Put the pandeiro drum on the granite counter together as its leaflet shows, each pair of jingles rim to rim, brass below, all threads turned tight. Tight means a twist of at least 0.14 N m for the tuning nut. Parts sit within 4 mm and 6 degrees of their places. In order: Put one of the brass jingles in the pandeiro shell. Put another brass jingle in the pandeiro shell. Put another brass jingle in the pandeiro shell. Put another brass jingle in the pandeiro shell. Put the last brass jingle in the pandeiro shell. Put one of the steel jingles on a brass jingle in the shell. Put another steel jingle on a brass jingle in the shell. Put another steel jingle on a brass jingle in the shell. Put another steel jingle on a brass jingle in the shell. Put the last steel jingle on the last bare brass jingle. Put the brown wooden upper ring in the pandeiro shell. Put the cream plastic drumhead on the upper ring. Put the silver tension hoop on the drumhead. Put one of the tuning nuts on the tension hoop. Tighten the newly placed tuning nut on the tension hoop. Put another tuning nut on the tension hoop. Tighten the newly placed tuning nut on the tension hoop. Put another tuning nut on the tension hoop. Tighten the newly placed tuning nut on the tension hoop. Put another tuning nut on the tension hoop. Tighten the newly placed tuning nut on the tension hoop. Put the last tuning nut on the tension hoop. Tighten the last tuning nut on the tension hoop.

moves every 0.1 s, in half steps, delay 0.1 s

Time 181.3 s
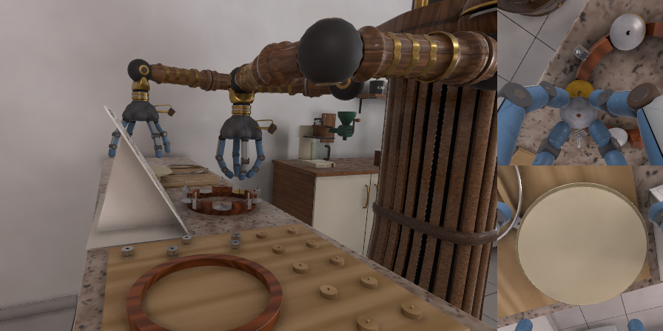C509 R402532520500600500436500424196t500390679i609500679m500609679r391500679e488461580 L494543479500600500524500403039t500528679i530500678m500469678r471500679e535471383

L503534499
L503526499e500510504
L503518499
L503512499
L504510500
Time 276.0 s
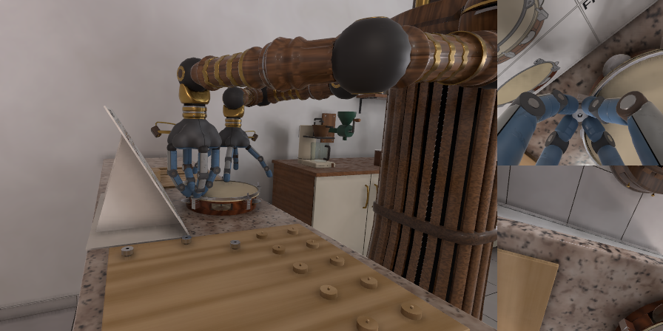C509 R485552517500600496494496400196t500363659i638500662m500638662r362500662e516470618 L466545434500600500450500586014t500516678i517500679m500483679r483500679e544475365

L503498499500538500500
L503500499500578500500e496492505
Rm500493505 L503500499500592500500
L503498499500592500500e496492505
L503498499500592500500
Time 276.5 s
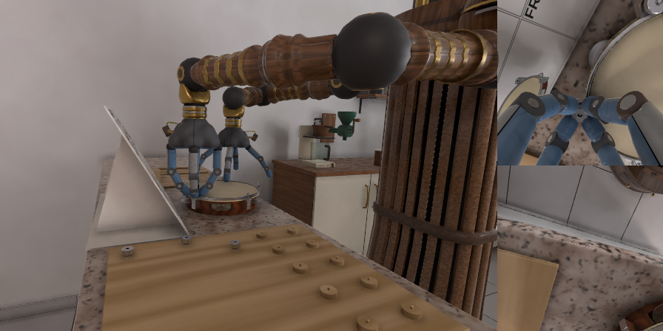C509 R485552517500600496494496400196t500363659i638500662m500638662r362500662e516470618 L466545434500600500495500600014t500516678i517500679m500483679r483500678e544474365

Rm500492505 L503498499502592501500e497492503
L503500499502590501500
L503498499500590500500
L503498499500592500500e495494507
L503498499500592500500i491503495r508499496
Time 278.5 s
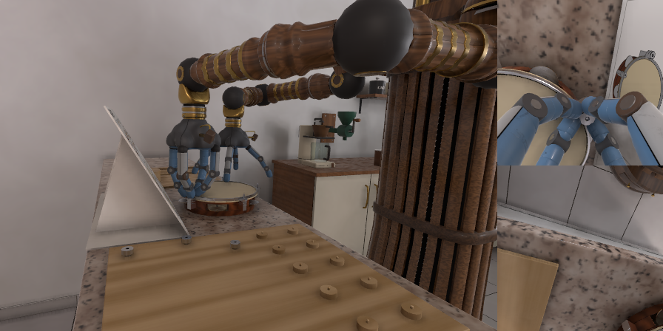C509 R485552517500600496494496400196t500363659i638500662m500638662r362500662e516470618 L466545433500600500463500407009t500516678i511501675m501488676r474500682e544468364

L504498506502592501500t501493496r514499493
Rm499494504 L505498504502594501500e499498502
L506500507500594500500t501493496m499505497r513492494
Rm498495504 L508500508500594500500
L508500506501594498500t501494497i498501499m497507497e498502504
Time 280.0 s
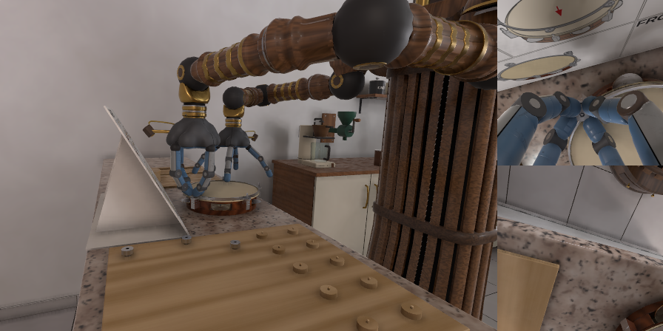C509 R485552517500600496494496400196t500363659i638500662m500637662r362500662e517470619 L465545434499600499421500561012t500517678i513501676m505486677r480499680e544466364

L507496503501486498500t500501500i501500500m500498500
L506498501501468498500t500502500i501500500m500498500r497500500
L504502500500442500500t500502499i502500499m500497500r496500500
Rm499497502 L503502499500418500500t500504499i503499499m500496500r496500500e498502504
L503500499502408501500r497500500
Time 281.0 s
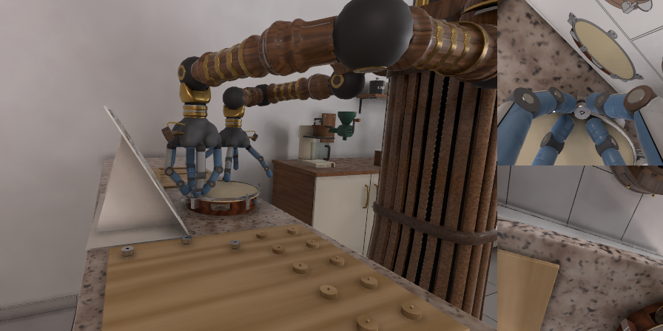C509 R485552517500600496494496400196t500363659i638500662m500638662r362500662e516470619 L466545434500600500412500453024t500523678i521501678m503479678r475499680e544467364

L503500499500408500500e498508506
L501498498500408500500e498498504
L501498498500410500500
Rm499498502 L503500499500410500500
Rm500498502 L503498499500408500500e498502504
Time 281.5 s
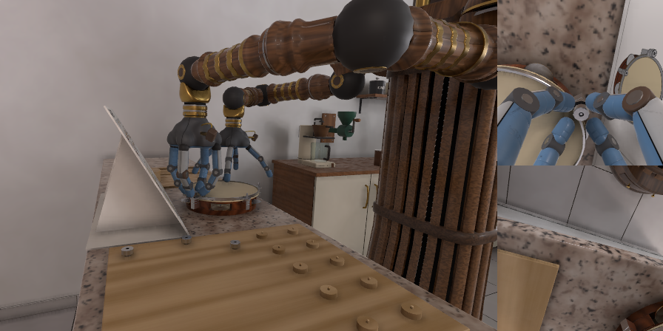C509 R485552517500600496494496400196t500363659i638500662m500638662r362500662e516470619 L466545434500600500482500402026t500523679i522500678m500477679r477500679e544468364

L503498499500408500500i501500501
L503498499500408500500e498502504
L503500499500408500500
L501498498500408500500
L503498499501408498500e498506506
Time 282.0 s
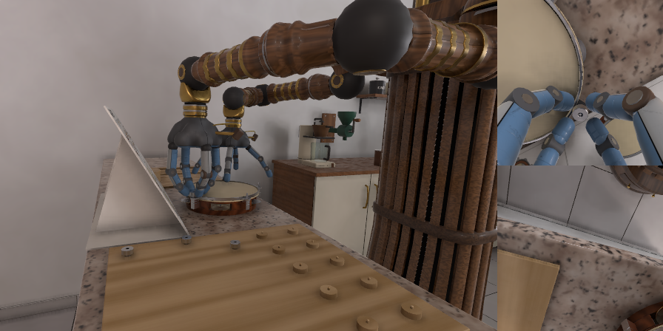C509 R485552517500600496494496400196t500363659i638500662m500639661r362500662e516470618 L466544434499600499565500424026t500523679i523500679m500477679r476500679e544469364

Rm499496503 L503500499500408500500
L503500499500408500500e498504504
L504500500502408501500
L503498499500408500500e498506504
L503498499500410500500
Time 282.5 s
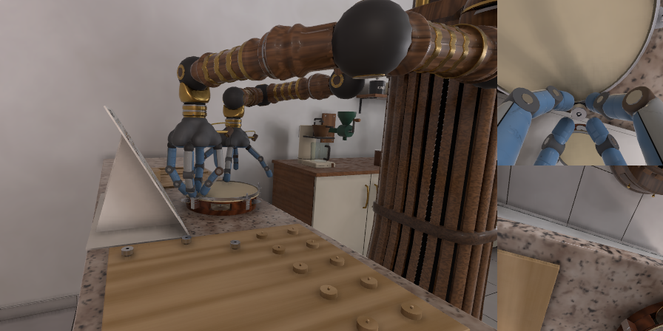C509 R485552517500600496494496400196t500363659i638500662m500639661r362500662e516470618 L466544434500600500600500504026t500523679i523500679m500477679r476500679e544470364

Rm499496503 L501498498500410500500e498504504
L503498497500408500500
Rm499495503 L503498499500408500500e498506504
L503500499500408500500
L501498498500408500500e498506504
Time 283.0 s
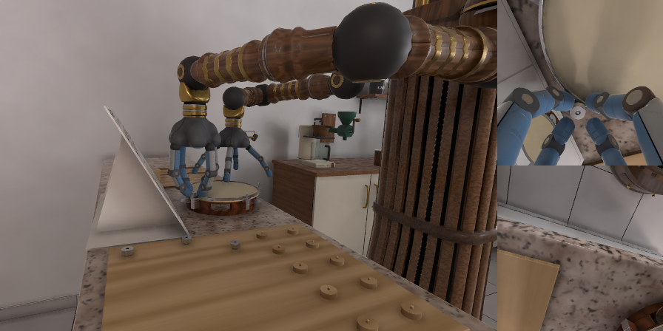C509 R485552517500600496494496400196t500363659i638500662m500639661r362500662e516470618 L466544434500600500559500580026t500523679i523500679m500477679r476500679e544471365

L503498499500408500500
L503498499500408500500
L503500499500408500500e498506504
L503500499499412502500
L503498499499440502500
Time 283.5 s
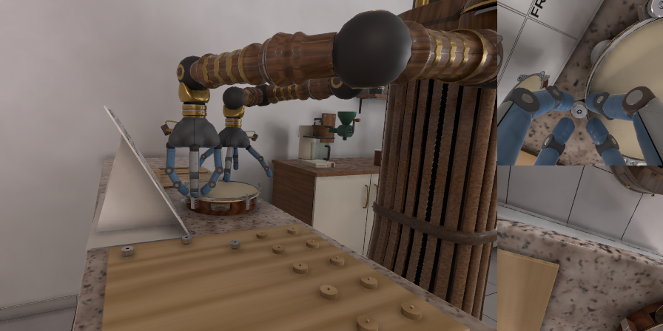C509 R485552517500600496494496400196t500363659i638500662m500638662r362500662e516470618 L466544434500600500474500596026t500523679i523500679m500477679r476500679e544473365

Rm499497502 L503498499500478500500
hold
hold
L500502500t500495500i495500500m500504500r504500500
L499504502500504500500i494500500
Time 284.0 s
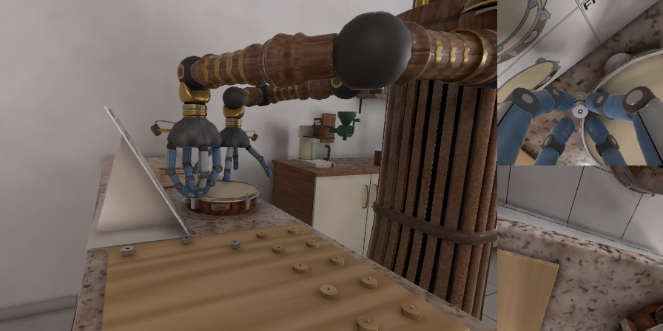C509 R485552517500600496494496400196t500363659i638500662m500638662r362500662e516470618 L466544434500600500449500586026t500523679i523500679m500477679r476500679e544474365

Rm499497502 L500502500500520500500t500495500i494500499m500505500r505500500
L503498499500540500500t500496500i495500499m500505500r505500500e496492505
L503498499500562500500t500498499i496500498m500502499r502500499
L503498499500582500500t500495497i492500496m500506496r506500496
L503500499502590501500t500492495i488500493m500511493r510500494e496496505
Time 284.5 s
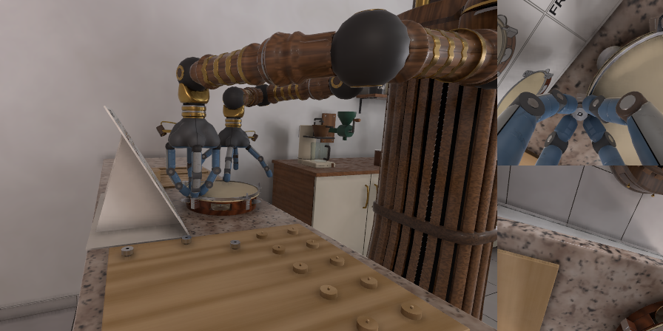C509 R485552517500600496494496400196t500363659i638500662m500638662r362500662e516470618 L466545434500600500477500597016t500517680i518500679m500482679r482500679e544473365

Rm499498502 L503498499502592501500
L503498499500592500500i488501494r510499495e499494502
L503498499500590500500t500492496
L503498499500590500500i489502494e495494507
Rm500496503 L503498499500592500500m501511494
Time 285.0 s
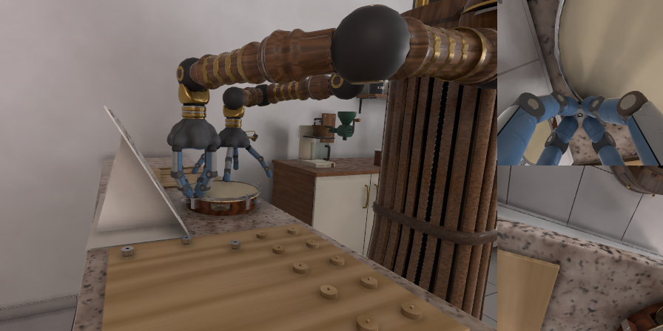C509 R485552517500600496494496400196t500363659i638500662m500639661r362500662e516470618 L466545435500600500561500579014t500516678i516499678m500483678r483500678e544472365

L503498499500592500500e498496504
L503498499502590501500
Rm499495503 L503498499502590501500e496496505
L503498499500592500500
Rm499495503 L503498499500592500500e495494507
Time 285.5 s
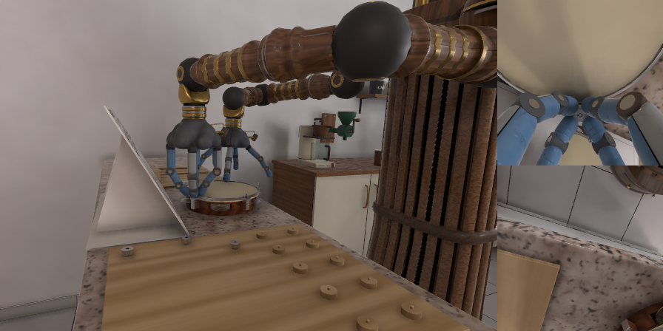C509 R485552517500600496494496400196t500363659i638500662m500639661r362500662e516470618 L466545434500600500600500503014t500516678i516500678m500483678r483500678e544470365

L503498499500590500500
L503498499500590500500
L503498499500592500500e495494507
L503498499500592500500
L502498501500592500500
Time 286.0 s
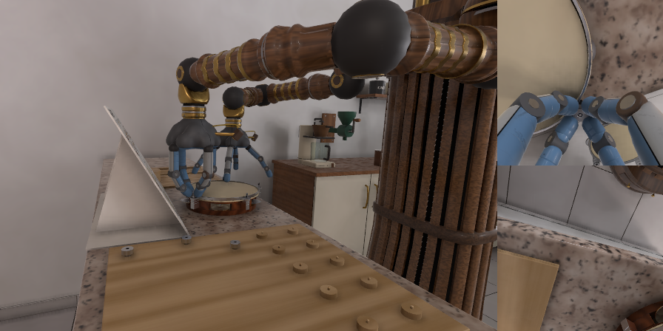C509 R485552517500600496494496400196t500363659i638500662m500638662r362500662e516470618 L466545434500600500565500424014t500516678i516500678m500483678r483500678e544469365

L502498501502590501500e499496502
L503498499502590501500
L503496499499592502500
Rm499497502 L502498501499592502500e498500504
L502498501500592500500
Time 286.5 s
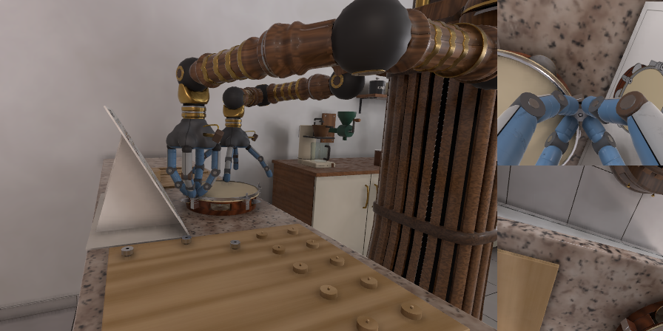C509 R485552517500600496494496400196t500363659i638500662m500638662r362500662e516470618 L466545434500600500482500402014t500516679i516500678m500483678r483500678e544468365

L503496499500590500500e495494507
L504498500500590500500t500491495m501509495r509500495
L504498500502592501500e496500505
Rm500497502 L502498501502592501500
L502498501500590500500e498502506
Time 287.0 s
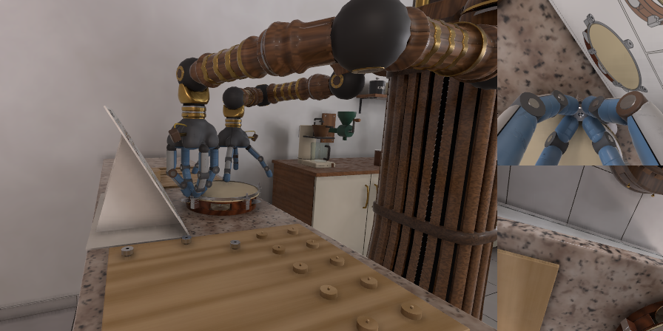C509 R485552517500600496494496400196t500363659i638500662m500638662r362500662e516470618 L466545434500600500412500452013t500516679i516500678m500483677r483501677e544467365

L504498500500590500500
L504498500500592500500e499494502
Rm499498502 L503498499502592501500
L503496499502588501500
L503498499500558500500e498498504
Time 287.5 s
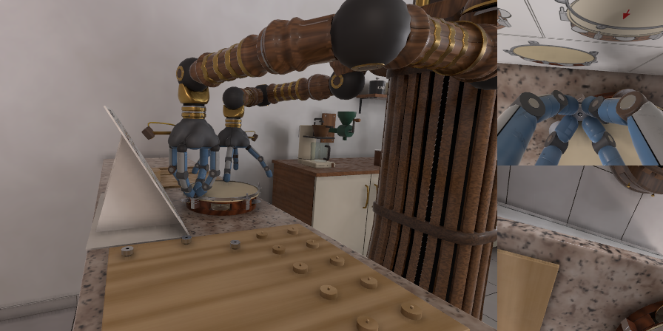C509 R485552517500600496494496400196t500363659i638500662m500638661r362500662e516470619 L466545434500600500408500538013t500516678i516500678m501483677r483500677e543467365

L504498500500522500500
Rm499496503
hold
Lt500492495i490501495m500508496r506501497
L502496501t500497498i496501498m500503498r503500499
L502494501t500501500i501500500m500499500r499500500
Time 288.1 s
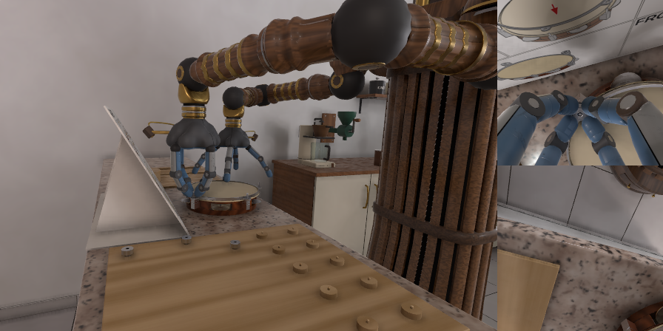C509 R485552517500600496494496400196t500363659i638500662m500639661r362500662e516470618 L466545434500600500421500561013t500516678i516500678m501483677r483500677e544466365

Rm499495503 L503494499500488500500m500499500r499500500
L503496499500474500500t500502501i501500500m500498500r498500500
L503500499500448500500t500503500i502500500m500498500r497500500
L503500499500422500500t500504500i504500500m500497500r496500500e498506504
L503500499500410500500i504500499m500499500r498500500
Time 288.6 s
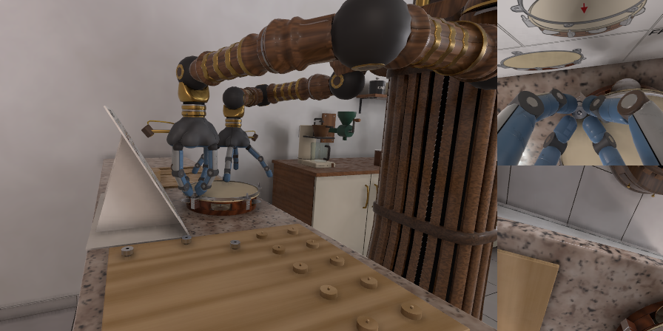C509 R485552517500600496494496400196t500363659i638500662m500638662r362500662e516470618 L466544435500600500409500542018t500518679i519500679m501481678r482500677e543467365

L503498499499408502500e499502502
L503498499500408500500t500502500i502500500m500499501r499500501
L501496498500408500500m499498501r498500501e495498507
L501500498500408500500m499498501r498500501
L503498499500408500500
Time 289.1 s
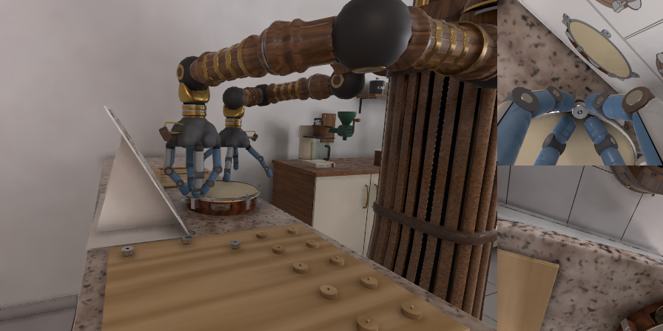C509 R485552517500600496494496400196t500363659i638500662m500638662r362500662e516470618 L466544434500600500410500456024t500522678i523500678m501479678r479500678e544467365

L504500500500408500500e498504504
L503498499500408500500m500499500
L501498498500410500500e494504508
L501500498500410500500
L503498499500408500500e495500507
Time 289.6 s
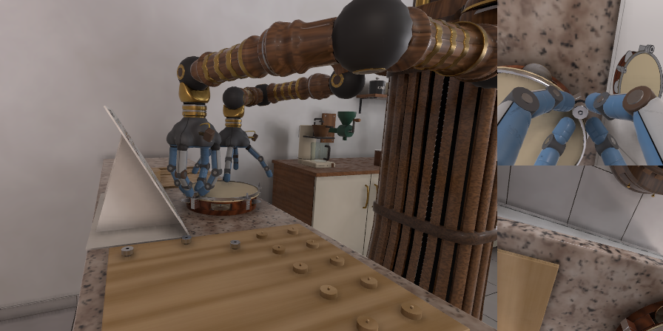C509 R485552517500600496494496400196t500363659i638500662m500638662r362500662e516470618 L466545434500600500478500402025t500523678i523500678m500478679r478500678e544468365

Rm500497503 L503498499501408498500
L503498499500408500500e498506504
Rm500497503 L503498499500408500500
L503498499500408500500e498504504
Rm500495503 L503500499500408500500
